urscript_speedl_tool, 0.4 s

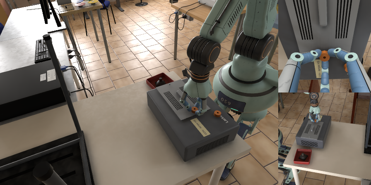R 169 539 509, 0 100 0, 98 0 -18, 19, tips 0 -17 146, 15 8 146, -15 10 146. Base. Camera 664, -6 65 76, 100 9 0

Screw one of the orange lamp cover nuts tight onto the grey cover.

speedl(in_tool([0.002, 0.000, 0.001, 0.01, 0.00, 2.20]), a=5)
rq_move(250)
set_thumb([0.000, 0.008, -0.005])
set_index([-0.016, -0.007, -0.011])
set_middle([0.014, -0.009, -0.010])
set_base([0.000, 0.000, 0.000])
